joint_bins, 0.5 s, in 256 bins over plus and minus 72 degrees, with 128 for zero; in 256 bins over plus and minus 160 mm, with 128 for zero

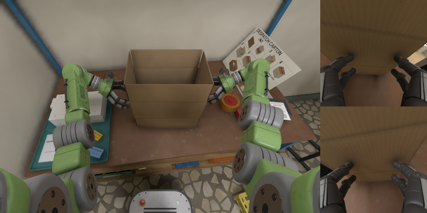R joints 24 42 28 19 112 -148 51, 600 -226 168, -8 82 -56, 99 1 -13, 90, tips 19 -54 146, 18 52 147, -18 53 147, -18 -53 147. L joints 18 19 47 30 115 -147 61, 573 159 170, -6 -82 -57, -99 -2 13, 93, tips 19 55 146, 18 -54 146, -18 -52 147, -18 52 147. Torso joints 679. Base. Head 0 55. Camera 107 -1 755, 57 0 -82, 0 -100 0

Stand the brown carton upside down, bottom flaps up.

131 97 161 131 143 111 125 185 127 128 128 128 129 128 128 128 128 128 128 128 130 117 127 150 115 150 115 184 128 126 129 128 128 129 128 128 128 128 128 128 128 128 128 128 128 128
